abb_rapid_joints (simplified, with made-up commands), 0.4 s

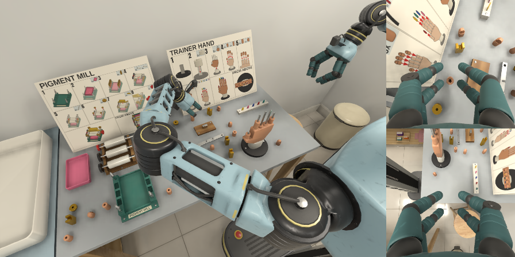R joints 88 80 -71 115 -60 86 -140, 403 -242 237, 1 50 -87, 100 -2 0, 26, tips 18 -21 131, 19 21 131, -19 21 131, -19 -21 131. L joints 89 41 -103 68 -58 58 -150, 602 173 73, 12 -50 -86, -97 -24 0, 25, tips 19 21 131, 19 -21 131, -19 -21 131, -19 20 131. Torso joints 671. Base. Camera 60 401 676, 57 -23 -79, -41 -91 -3
T_ROB_R: MoveAbsJ [87.9,79.9,-71.1,115.1,-59.7,86.4,-140.3], v10, fine, tool0;
T_ROB_R: g_MoveTo 26.3;
T_ROB_R: Set_thumb [18.4,-21.3,131.2];
T_ROB_R: Set_index [18.6,21.2,130.8];
T_ROB_R: Set_middle [-18.6,21.3,131.1];
T_ROB_R: Set_ring [-18.6,-21.2,131.1];
T_ROB_L: MoveAbsJ [89.2,40.8,-103.3,68.3,-58.1,58.3,-149.7], v10, fine, tool0;
T_ROB_L: g_MoveTo 25.3;
T_ROB_L: Set_thumb [18.6,20.8,131.1];
T_ROB_L: Set_index [18.6,-20.7,131.0];
T_ROB_L: Set_middle [-18.6,-20.7,131.0];
T_ROB_L: Set_ring [-18.6,20.5,130.9];
Set_torso [670.7];
Set_base [0.0,0.0,0.0];

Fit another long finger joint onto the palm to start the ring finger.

T_ROB_R: MoveAbsJ [87.9,79.8,-71.1,115.0,-59.7,86.3,-140.3], v10, fine, tool0;
T_ROB_R: Set_thumb [18.4,-21.2,131.4];
T_ROB_R: Set_index [18.6,21.3,130.8];
T_ROB_R: Set_middle [-18.6,21.1,131.2];
T_ROB_R: Set_ring [-18.6,-21.4,131.2];
T_ROB_L: MoveAbsJ [85.8,39.2,-103.1,65.7,-58.2,56.3,-151.8], v60, fine, tool0;
T_ROB_L: g_MoveTo 26.0;
T_ROB_L: Set_thumb [18.6,21.2,131.0];
T_ROB_L: Set_index [18.6,-21.1,131.1];
T_ROB_L: Set_middle [-18.6,-21.1,131.1];
T_ROB_L: Set_ring [-18.6,20.9,131.0];
Set_base [0.1,-0.1,0.0];
